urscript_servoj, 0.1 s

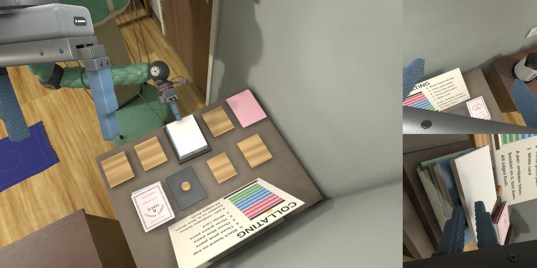R joints -9 6 -47 115 -59 -72 -27, 534 43 881, 87 -23 -45, 43 -11 90, 14. L joints 120 13 -90 96 80 -67 43, 760 -241 1591, 62 -38 -69, -67 -71 -21, 110. Torso joints 873. Base. Camera 946 -195 1859, -28 25 -93, 64 77 2
servoj([-0.1596, 0.0977, -0.8203, 2.0074, -1.0244, -1.2550, -0.4750]) # right
rq_move(221) # right
servoj([2.0881, 0.2289, -1.5667, 1.6764, 1.3989, -1.1630, 0.7431]) # left
rq_move(0) # left
set_torso([0.873])
set_base([0.000, 0.000, 0.0000])

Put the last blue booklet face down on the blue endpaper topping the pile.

servoj([-0.1731, 0.0711, -0.8023, 2.0470, -0.9313, -1.3120, -0.5606]) # right
set_base([0.000, 0.000, 0.0003])
